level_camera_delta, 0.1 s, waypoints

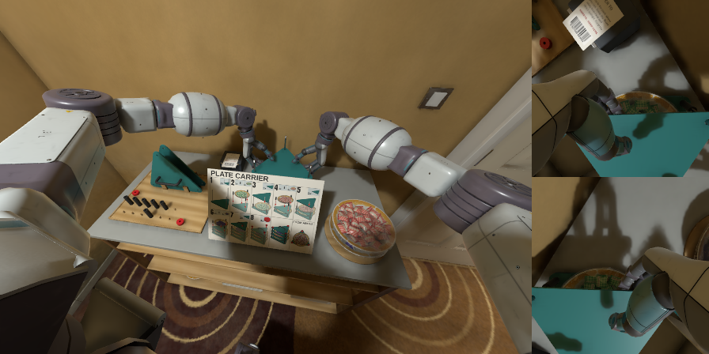R 157 563 632, -78 62 8, 61 78 -14, 32, tips 21 32 154, 30 84 154, 6 84 155. L 6 564 657, 77 62 -15, 62 -78 -6, 32, tips 21 -31 153, 29 -85 155, 6 -83 154. Base. Head 22 46. Camera 709, 0 72 70, 100 0 0

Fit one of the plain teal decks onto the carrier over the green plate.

R500531499500500500501t500500500i500500500m500500500 L499531500500500500499t500500500i500500500m500500500 B500499500 E498500
